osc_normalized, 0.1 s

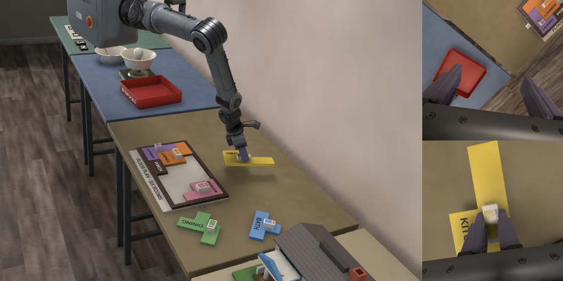R 284 -619 106, 33 -21 -92, -53 -85 0, 21. L 321 -47 503, -4 -8 -100, -96 -29 6, 94. Base. Camera -890 -1690 1091, 58 64 -51, 77 -63 9

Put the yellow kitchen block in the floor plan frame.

[-0.044, 0.039, 0.000, -0.004, 0.003, 0.176, 1.00, 0.000, 0.000, 0.000, 0.000, 0.000, 0.000, -1.00, 0.000, 0.000, 0.000]
